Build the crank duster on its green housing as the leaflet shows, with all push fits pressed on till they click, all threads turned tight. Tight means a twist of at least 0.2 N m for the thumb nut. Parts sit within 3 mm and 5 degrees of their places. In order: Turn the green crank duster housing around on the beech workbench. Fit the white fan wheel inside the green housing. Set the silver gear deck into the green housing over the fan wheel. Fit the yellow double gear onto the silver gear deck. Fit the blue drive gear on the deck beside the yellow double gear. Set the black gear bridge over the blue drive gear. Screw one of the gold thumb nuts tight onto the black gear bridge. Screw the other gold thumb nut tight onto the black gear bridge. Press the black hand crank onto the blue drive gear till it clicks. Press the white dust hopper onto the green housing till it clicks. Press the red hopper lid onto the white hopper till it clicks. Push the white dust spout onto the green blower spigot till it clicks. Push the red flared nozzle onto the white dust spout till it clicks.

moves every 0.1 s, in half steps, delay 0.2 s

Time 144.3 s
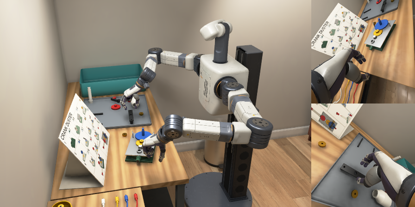C527 R458713651496600500401496488044t515517624i524576625m507576625r490540566l478539559e497663738 L494700513499600500577501437040t515480624i523425625m506425625r490459565l478461559e592661493

R499502499
R500502500
hold
R500500500
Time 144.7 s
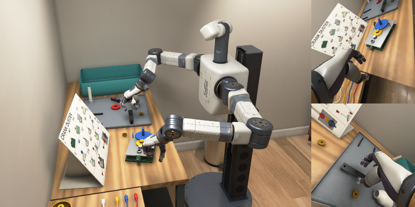C527 R458714651496600500401496488044t515517624i524576625m507576625r490540566l478539559e497664737 L494700513499600500577501437040t515480624i523425625m506425625r490459565l478461559e592661493

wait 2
R499512499
R499526499
R499536499
R499538499t500506500i500495500m500495500
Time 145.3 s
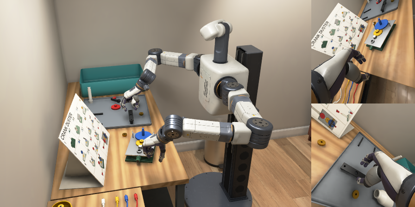C527 R458716651496600500401496488044t515517624i524576625m507576625r490540566l478539559e497665737 L495700513499600500577501437040t515480624i523425625m506425625r490459565l478461559e592661493

R500536500
R500530500m500495500
R500518500i500499500m500499500
Rt501508499i499497500m500497499r500500499
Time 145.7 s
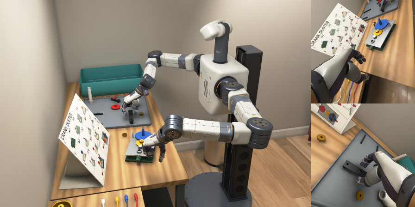C527 R458724651496600500401496488035t515522624i524572625m507572625r490540566l478539559e497669737 L494700513500600500577501437040t515480624i523425625m506425625r490459565l478461559e592661493

Rt501503500i500499500m500498500r499500500
Rt501508498i500495499m500495499r500501498l501500498
Rt500502500i500496500m500496500r500500501l501500501
Rt499502500m500496500r500500501
